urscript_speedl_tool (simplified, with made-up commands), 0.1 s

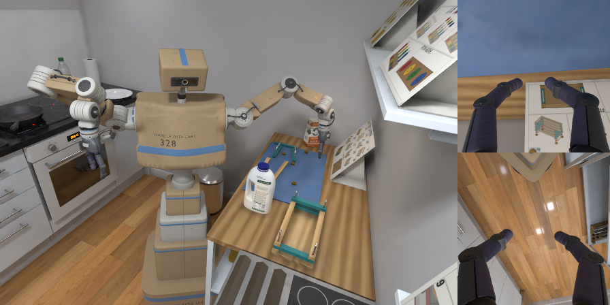R -446 580 812, 0 100 -1, 73 0 -69, 62, tips 0 -40 146, 0 39 147. L 565 704 1269, 10 99 -6, 41 1 91, 33, tips 0 25 146, 0 -25 147. Base. Camera 837, 4 50 87, 100 -7 0

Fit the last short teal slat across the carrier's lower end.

right: speedl(in_tool([0.000, 0.000, 0.000, 0.00, 0.00, 0.00]), a=5)
right: rq_move(130)
right: set_thumb([0.000, 0.000, 0.000])
right: set_index([0.000, 0.000, 0.000])
left: speedl(in_tool([0.156, 0.222, -0.030, 0.00, -0.09, 0.00]), a=5)
left: rq_move(189)
left: set_thumb([0.000, 0.000, 0.000])
left: set_index([0.000, 0.000, 0.000])
set_base([0.000, 0.000, 0.00])
